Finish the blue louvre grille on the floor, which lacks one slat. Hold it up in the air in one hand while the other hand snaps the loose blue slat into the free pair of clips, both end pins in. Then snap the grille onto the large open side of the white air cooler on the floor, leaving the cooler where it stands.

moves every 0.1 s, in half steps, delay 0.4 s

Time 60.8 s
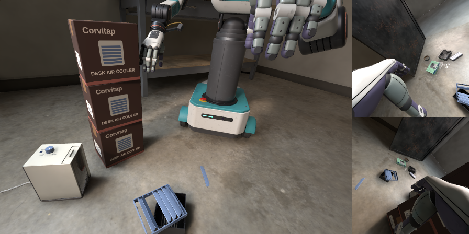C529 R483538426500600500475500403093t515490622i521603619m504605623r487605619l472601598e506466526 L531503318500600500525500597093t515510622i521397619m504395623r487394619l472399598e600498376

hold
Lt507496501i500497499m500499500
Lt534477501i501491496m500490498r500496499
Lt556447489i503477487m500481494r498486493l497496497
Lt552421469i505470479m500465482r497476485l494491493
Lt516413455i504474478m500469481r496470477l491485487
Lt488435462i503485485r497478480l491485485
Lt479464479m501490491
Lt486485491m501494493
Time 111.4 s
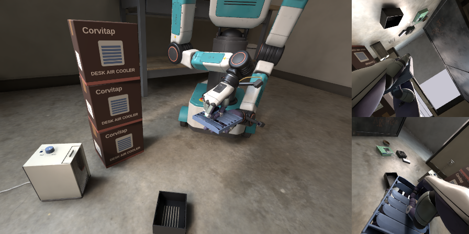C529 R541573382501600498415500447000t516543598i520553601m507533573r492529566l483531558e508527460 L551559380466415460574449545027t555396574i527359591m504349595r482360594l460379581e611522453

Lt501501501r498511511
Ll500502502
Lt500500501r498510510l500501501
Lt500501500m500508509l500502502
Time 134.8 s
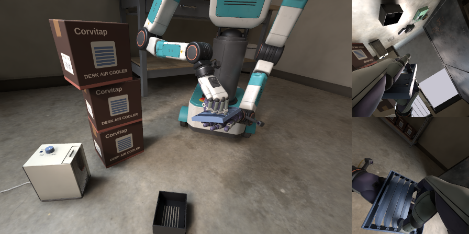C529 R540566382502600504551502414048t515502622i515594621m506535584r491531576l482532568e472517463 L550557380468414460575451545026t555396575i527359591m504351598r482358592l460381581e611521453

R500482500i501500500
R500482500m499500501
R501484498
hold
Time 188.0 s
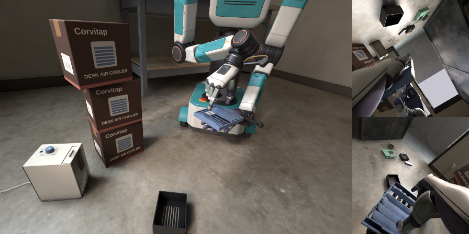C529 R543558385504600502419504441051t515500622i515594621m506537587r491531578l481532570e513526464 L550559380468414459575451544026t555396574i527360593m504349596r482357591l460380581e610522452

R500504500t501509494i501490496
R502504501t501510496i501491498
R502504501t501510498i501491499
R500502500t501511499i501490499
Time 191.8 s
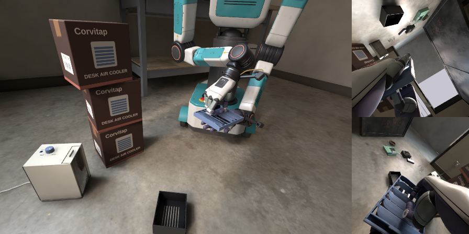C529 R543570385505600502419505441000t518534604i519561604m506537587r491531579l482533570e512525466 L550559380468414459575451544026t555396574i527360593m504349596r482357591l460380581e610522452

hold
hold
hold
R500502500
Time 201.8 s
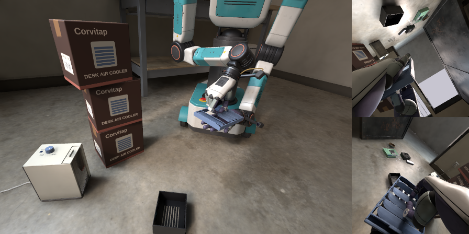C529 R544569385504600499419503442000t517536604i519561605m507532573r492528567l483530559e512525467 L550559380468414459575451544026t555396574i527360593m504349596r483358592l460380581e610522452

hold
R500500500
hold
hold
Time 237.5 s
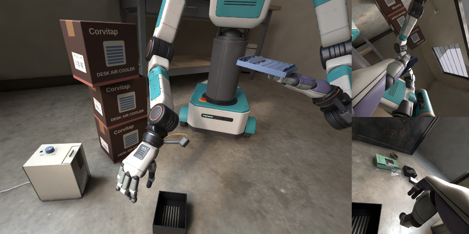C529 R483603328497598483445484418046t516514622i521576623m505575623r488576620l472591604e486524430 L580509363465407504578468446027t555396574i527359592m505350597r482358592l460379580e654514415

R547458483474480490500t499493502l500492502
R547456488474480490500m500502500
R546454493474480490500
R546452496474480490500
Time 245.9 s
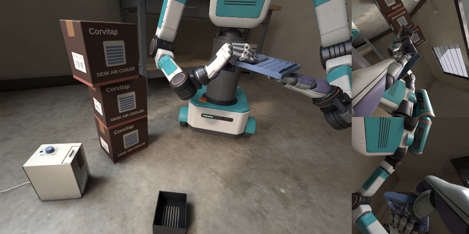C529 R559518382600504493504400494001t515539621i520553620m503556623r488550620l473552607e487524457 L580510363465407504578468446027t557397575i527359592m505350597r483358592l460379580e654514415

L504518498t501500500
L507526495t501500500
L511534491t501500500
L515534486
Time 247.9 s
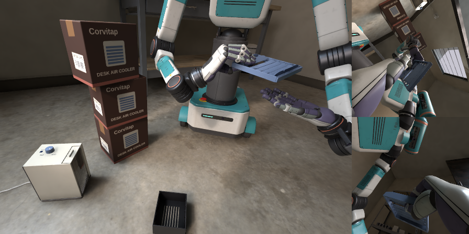C529 R554518374599501485500400494001t515538621i520553620m504556623r488550620l473552607e487524455 L588528357465407504578468446027t556396574i527359592m505350597r483358592l460379580e646517406

R435500435501530487500
R432500438501530487500
R431500442501530487500e494498471
R430502444501528487500
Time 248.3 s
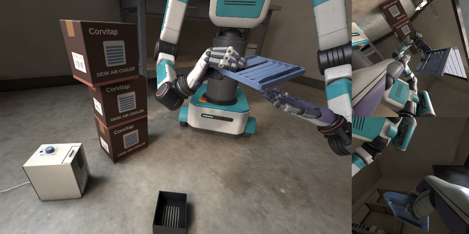C529 R541518357593491465488401494001t515538621i520553620m504556623r488550620l473552607e492526449 L588528357465407504578468446027t556396574i527359592m505350597r483358592l460379580e646517406

R427504447502528489500
R426504451502530489500e491498476
R425506455502530489500e487496478
R422508458504530490500e496496478
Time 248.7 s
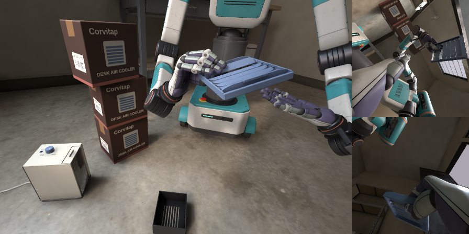C529 R526518343582483445478402498001t515538621i520553620m504556623r488550620l473552607e493526443 L588528357465407504578468446027t556396574i527359592m505350597r483358592l460379580e646517406

R422508464504530490500e492496479
R421508468504530490500e490496481
R420510470504530490500
R420512476505528488500
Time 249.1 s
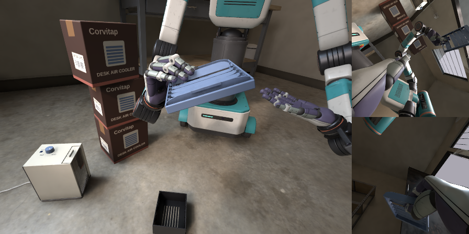C529 R508519331566477429469405502001t515538621i520553620m504556623r488550620l473552607e491526436 L588528357465407504578468446027t556396574i527359592m505350597r483358592l460379580e646518406

R419514480505528488500
R418516484505530488500
R420516488506530487500
R422520492506528487500
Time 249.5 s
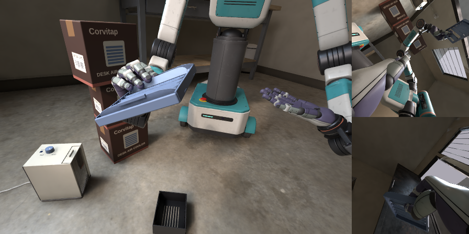C529 R488522323544475414462408507001t515538621i520553620m504556623r488550620l473552607e490525430 L588528357465407504578468446027t556396574i527359592m505350597r483358592l460379580e646517406

R420520497508528488500
R422520501508528488500
R422522507506528487500
R423522509506528487500
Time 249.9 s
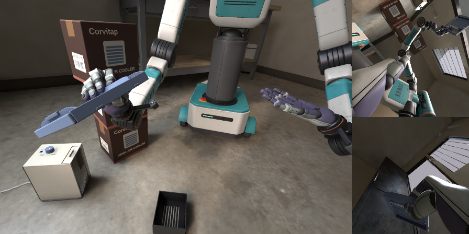C529 R471525320525476406456411512001t515538621i520553620m504556623r488550620l473552607e491524428 L588528357465407504578468446027t556396574i527359592m505350597r483358592l460379580e646517406

R426522512506528487500
R429524517505528488500
R429526520505528488500
R431524524505528486500
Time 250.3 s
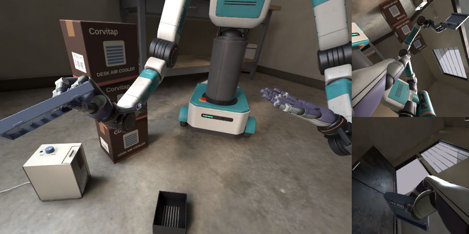C529 R453531321503479402451415517001t515538621i520553620m504556623r488550620l473552607e491524424 L588528357465407504578468446027t556396574i527359592m505350597r483358592l460379580e646517406

R434522527505530486500
R435526531506530487500
R437524533503528487500
R440524535503528487500
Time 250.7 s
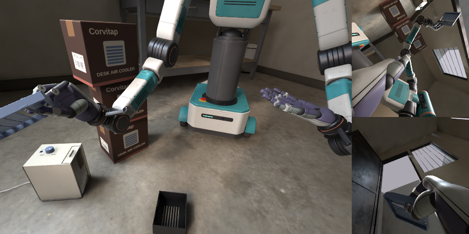C529 R436536325480484403447419524001t515538621i520553620m504556623r488550620l473552607e490523421 L588528357465407504578468446027t556396574i527359592m505350597r483358592l460379580e646517406

R441524536503528487500
R446526540503528484500
R447526542503528484500
R452526543502528486500
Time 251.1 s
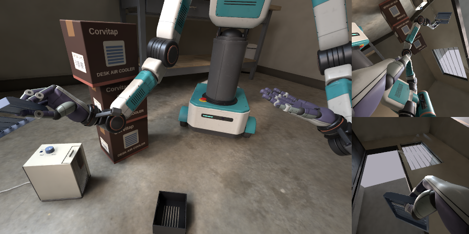C529 R421542332458490410445423533001t515539621i520553620m504556623r488550620l473552607e490522419 L588528357465407504578468446027t556396574i527359592m505350597r483358592l460379580e646517406

R455526543500526484500
R459528544500526482500
R462528544500526482500
R465528543499526483500
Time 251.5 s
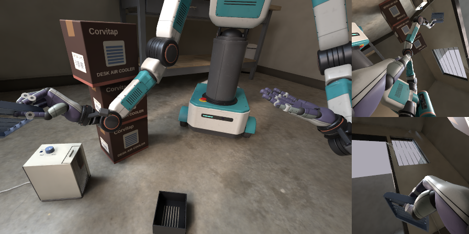C529 R408549341440499420445428543001t515539621i520553620m504556623r488550620l473552607e490522417 L588528357465407504578468446027t556396574i527359592m505350597r483358592l460379580e646517406

R467528543497526482500
R470528543496524480500
R473528540494522479500
R477528538493522478500
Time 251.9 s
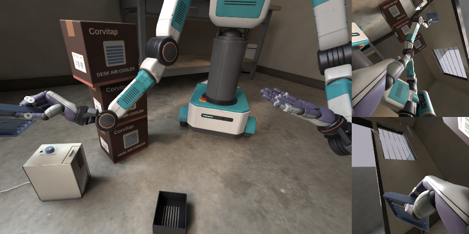C529 R397557352424509435446437555001t515539621i520553620m504556623r488550620l473552607e489520414 L588528357465407504578468446027t556396574i527359592m505350597r483358592l460379580e646517406

R483530538493522478500
R485530535490522478500
R488530532489520479500
R491532532489518479500
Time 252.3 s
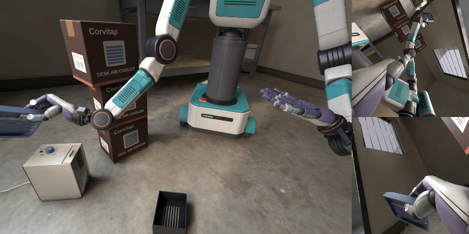C529 R392563361417518447447446565001t515539621i520553620m504556623r488550620l473552607e489519413 L588528357465407504578468446027t556396574i527359592m505350597r483358592l460379580e646517406

R495534530487518478500
R500532527487518478500
R503532524486516480500
R504528520488514484500
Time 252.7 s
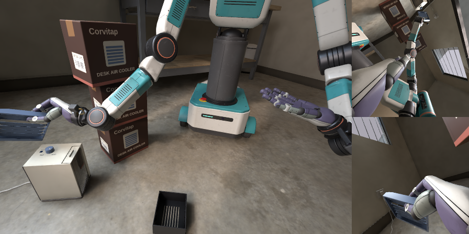C529 R388570369413528459450460577001t515539621i520553620m504556623r488550620l473552607e489518410 L588528357465407504578468446027t556396574i527359592m505350597r483358592l460379580e646517406

R505522512491512486500
R503516508494508489500
R503510505495504493500
R502504504497502497500
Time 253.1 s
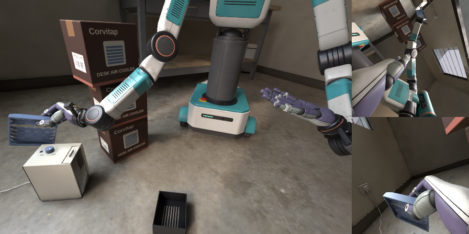C529 R388578375414538466456476586001t515539621i520553620m504556623r488550620l473552607e490518408 L588528357465407504578468446027t556396574i527359592m505350597r483358592l460379580e646517406

hold
hold
hold
R504504501498506493500
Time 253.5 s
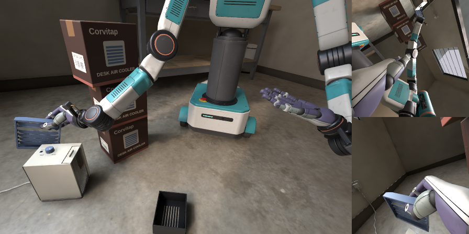C529 R389582377415542469459483589001t515539621i520553620m504556623r488550620l473552607e490517406 L588528357465407504578468446027t556396574i527359592m505350597r483358592l460379580e646517406

R510512504496510486500
R513514503493510483500
R514516505493512483500
R514516505493512483500
R514514505495512485500
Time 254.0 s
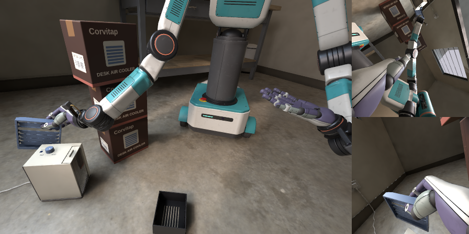C529 R390582377415544470460485590001t514539621i520553620m504556623r488550620l473552607e490517406 L588528357465407504578468446027t556396574i527359592m505350597r483358592l460379580e646517406

R513514503496512483500
R514516505495512482500
R514518505493512483500
R517522507492510485500
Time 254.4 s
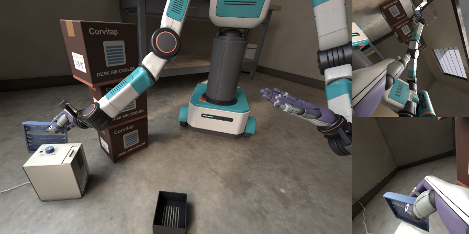C529 R393586378419553475467494594001t514539621i520553620m504556623r488550620l473552607e493516402 L588528357465407504578468446027t556396574i527359592m505350597r483358592l460379580e646517406

R518530510489508488500
R522540511488504492500
R524544513487502494500
R522544511487502497500
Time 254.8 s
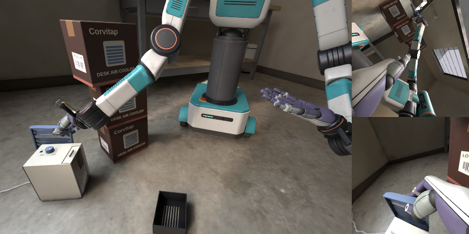C529 R397591380425563480476503597001t514539621i520553620m504556623r488550620l473552607e494513398 L588528357465407504578468446027t556396574i527359592m505350597r483358592l460379580e646517406

R519544509486500498500
R515542508486500498500
R513532503489500498500
R507522504493500499500
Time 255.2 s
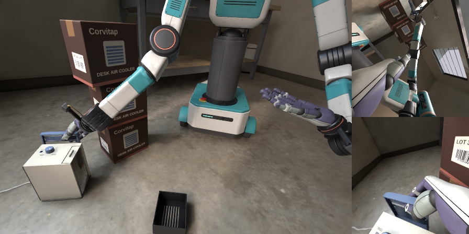C529 R401599382428565477479512597001t514539621i520553620m504556623r488550620l473552607e494514400 L588528357465407504578468446027t556396574i527359592m505350597r483358592l460379580e646517406

R504512501
hold
hold
R501504498496498499500
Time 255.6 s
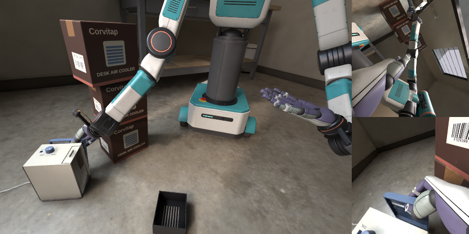C529 R405608383429564471480522596001t514539621i520553620m504556623r488550620l473552607e490516404 L588528357465407504578468446027t556396574i527359592m505350597r483358592l460379580e646517406

R501508498491498498500
R501510498490500499500
R501508496490500499500
R501508493491498498500
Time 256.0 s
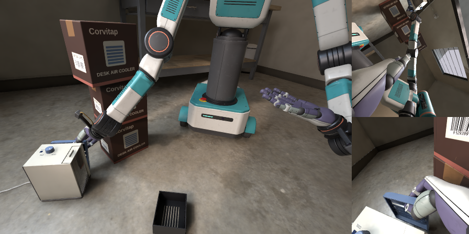C529 R405610383429563469480523595001t514539621i520553620m504556623r488550620l473552607e488516405 L588528357465407504578468446027t556396574i527359592m505350597r483358592l460379580e646517406

R502508491494500498500
hold
R501502498
hold
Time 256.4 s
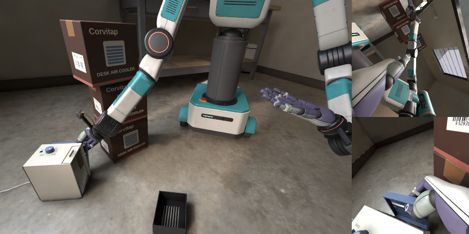C529 R405612382429561465479530593001t514539621i520553620m504556623r488550620l473552607e488516406 L588528357465407504578468446027t556396574i527359592m505350597r483358592l460379580e646517406

hold
R500498500
hold
R498498499
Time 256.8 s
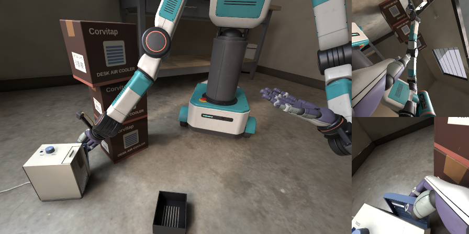C529 R405613381430561463480532592001t514539621i520553620m504556623r488550620l473552607e486516407 L588528357465407504578468446027t556396574i527359592m505350597r483358592l460379580e646517406

hold
R497500500
R499502502t502514494i500492497m500495498
R500500500499502502500t501505498i500497499m500498499
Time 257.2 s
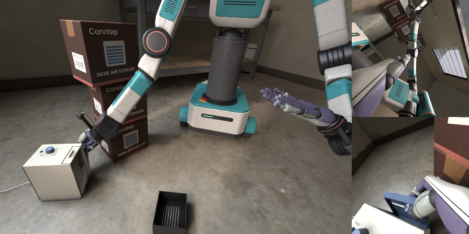C529 R406613381430561463480532592001t514539621i520553620m504556623r488550620l473552607e486516406 L588528357465407504578468446027t556396574i527359592m505350597r483358592l460379580e646517406

R501500498497504500500t500499500i500501500m500501500
R500498500494508498500r500501500l500501500
R501496498493512496500i500502501m500501500r500502500l500502500
R501496498493512496500t500499500m500501500
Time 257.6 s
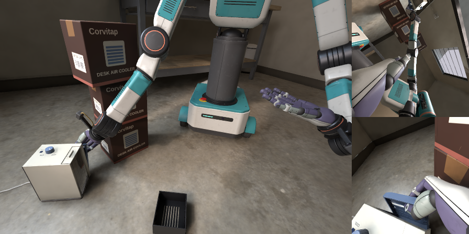C529 R405613381430561463480532592001t515538621i520553620m503556623r488550620l473552607e484515407 L588528357465407504578468446027t556396574i527359592m505350597r483358592l460379580e646517406

R500496500491512498500i500502501m500501500r500502500l500502500
R502496501490512499500t500495500i499506502m500505500r500505500l500505501
R502498501489512501500t500499500i500506501m501502499r500503500l500503501
R500498503487512502500t500497500i500508502m501504499r500507500l500507501
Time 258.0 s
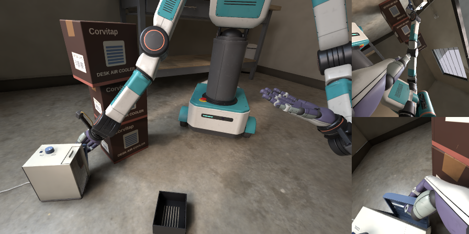C529 R405613381428561465487537592004t514537622i520554621m503558623r488552620l473553607e485515405 L588528357465407504578468446027t556396574i527359592m505350597r483358592l460379580e646517406

R499496504490510502500t501496500i501507501m500504500r500511500l500510500
R500498503494506500500r500509500
Ri501503500r500506500
Rl500503500
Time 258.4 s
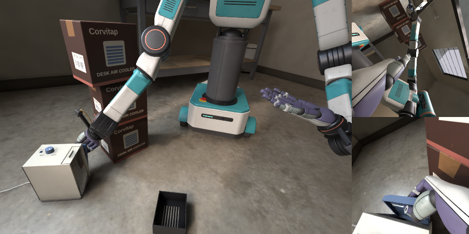C529 R405612381426558467495544590012t514534622i519559622m504561623r488556620l473557608e486515404 L588528357465407504578468446027t556396574i527359592m505350597r483358592l460379580e646517406

R500498500
hold
hold
R500498500496504502500t500499501i500501500m500501500r500501500l500501500
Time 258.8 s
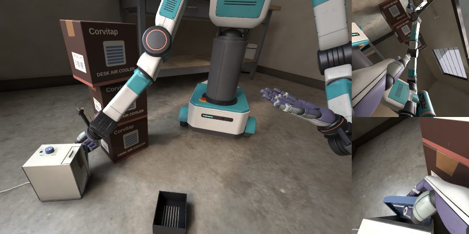C529 R405612382424557468498548588020t515530622i520565623m504565623r488565620l473567608e487515404 L588528357465407504578468446027t556396574i527359592m505350597r483358592l460379580e646517406

R499498502492508503500
R499498502490510502500t500495500i500505500m500505500r500505500l499504500
R499498502492510501500t500499500i500501500m500501500r500501500l499502500
R499496502492508501500t500497500i500503500m500503500r500503500l500503500
R499496502490508502500t500501500i500500499m500499500r500499500l500501500
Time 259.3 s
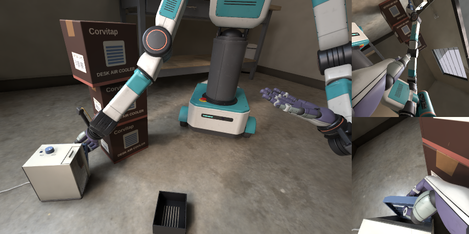C529 R405612382423556468499549587021t515529622i521566623m504566623r488566620l473568608e487515404 L588528357465407504578468446027t556396574i527359592m505350597r483358592l460379580e646517406

R500498500492508503500t500497500i500504500m500503500r500503500l500503500
R499498502493508502500t500499500i501500500m501500500r500500499l499500500
R499496502494506500500t500496500i500503500m500504500r500504500l500503500
R500496500493506502500t500499500i500500499m500501500r500501500l501500500
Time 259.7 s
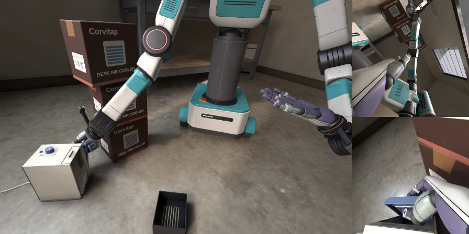C529 R405611382421553470504554584027t515527622i521568623m504569623r488569620l472571608e488515404 L588528357465407504578468446027t556396574i527359592m505350597r483358592l460379580e646517406

R499498502493506502500t500496500i500504500m500504500r500504500l500503500
R499498502493508502500t500499500i500501500m500501500r500501500l500501500
R498496499493508502500t500496500i500504500m500503500r500504500l500504500
R498496499493506502500t500499500i500501500m500501500r500501500l500501500
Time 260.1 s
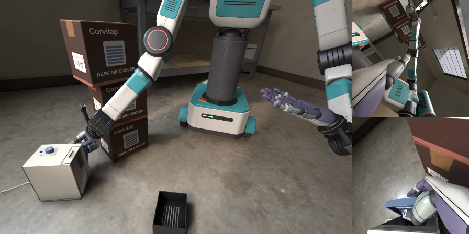C529 R405611382418550472509560580032t515524622i521571623m504571623r488572619l472574608e489515403 L588528357465407504578468446027t556396574i527359592m505350597r483358592l460379580e646517406

R498498499493506502500t500496500i500504500m500504500r500504500l500504499
R500498500493508499500t500499500i500501500m500501500r500501500l500501500
R497496500493508499500t500496500i500504500m500504500r500504500l500504499
R498496499493506502500t500499500i500501500m500501500r500501500l500501500
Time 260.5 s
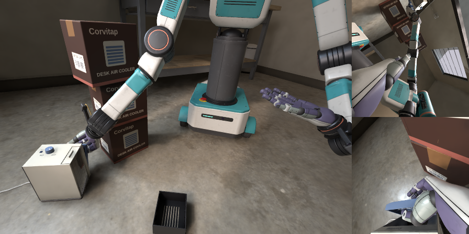C529 R404610383416547474512564576036t515522622i521573623m504573623r488574619l473576608e489515403 L588528357465407504578468446027t556396574i527359592m505350597r483358592l460379580e646517406

R498498499492506503500t501496500i500504500m500504500r500504500l500503499
R497498497490508502500t501499500i500501500m500500499r500501500l499500500
R495496496490508499500t500496500i500504500m500503500r500504500l500503499
R495496496492506501500t500493500i500506500m500506500r500506500l500506498
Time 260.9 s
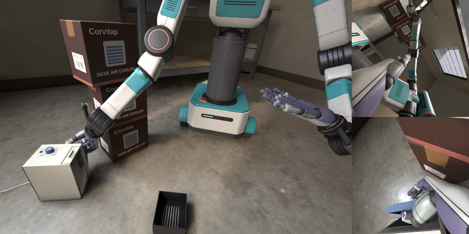C529 R404610382414546476516568572042t514519622i521576623m504576623r488577619l473579607e489515402 L588528357465407504578468446027t556396574i527359592m505350597r483358592l460379580e646517406

R498498499494504500500t500490500i500509500m500510500r500509500l500509497
R499498502497502500500t500490500i500509500m500510500r500509500l499511496
R500498500t500494500m500506500l499506498
Rl500502500
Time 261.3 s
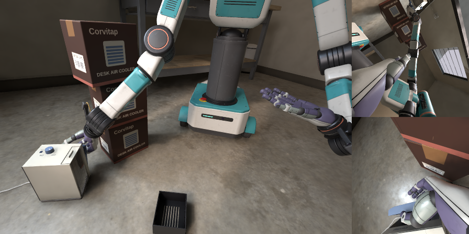C529 R403609382413543477519573566047t515517622i521579623m504579623r488580619l472581607e489514402 L588528357465407504578468446027t556396574i527359592m505350597r483358592l460379580e646517406

Rl500499501
Rl500501500
Rl500498501
hold
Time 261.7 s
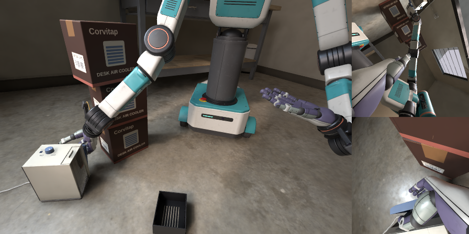C529 R403609382412542478520575564069t515505622i521590623m504590623r488590620l472593603e490514402 L588528357465407504578468446027t556396574i527359592m505350597r483358592l460379580e646517406

hold
hold
hold
Rl500501500
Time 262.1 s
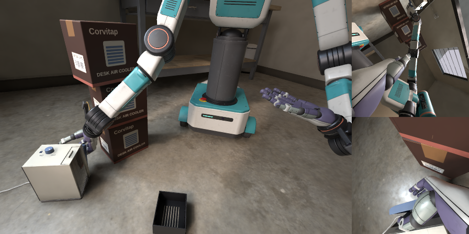C529 R403609382412542478520574564070t515505622i521590623m504590623r488591620l472592603e490514402 L588528357465407504578468446027t556396574i527359592m505350597r483358592l460379580e646517406

hold
R501498498497506500500
R504496498496510499500
R504496495493510499500
R503496497493508499500
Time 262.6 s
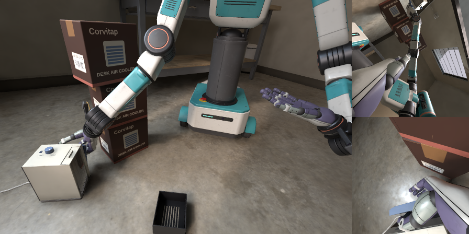C529 R403609382412542478520574564070t515505622i521590623m504590623r488591620l472591604e490514402 L588528357465407504578468446027t556396574i527359592m505350597r483358592l460379580e646517406

R503498497496506499500
R501498496496506499500
R500498497494506500500
R503498497494506500500
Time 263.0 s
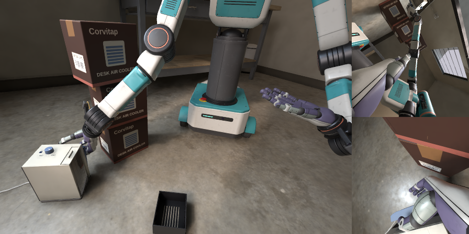C529 R403608382411542481523576560070t515505622i521590623m504590623r488591620l472591603e490514401 L588528357465407504578468446027t556396574i527359592m505350597r483358592l460379580e646517406

R503498497496506499500
R501498496496506499500
R501498498494504500500
R501498498494504500500
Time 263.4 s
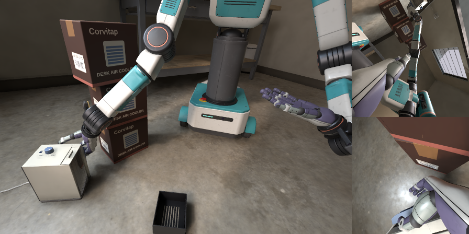C529 R404608381410542484526578556070t515505622i521590623m504590623r488591620l472591603e490513400 L588528357465407504578468446027t556396574i527359592m505350597r483358592l460379580e646517406

R501500498
R501500498497502500500
hold
R500498500
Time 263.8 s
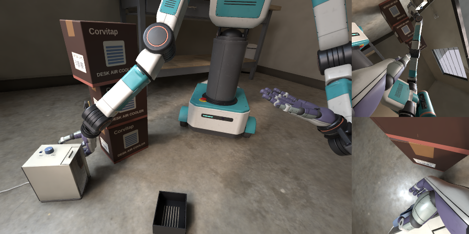C529 R404608380410541486529580552070t515505622i521590623m504590623r488591620l472591603e490513399 L588528357465407504578468446027t556396574i527359592m505350597r483358592l460379580e646517406

hold
hold
R503494500504500501500t500498500i500502500m500502500r500502500l500501500
R503490500509502505500
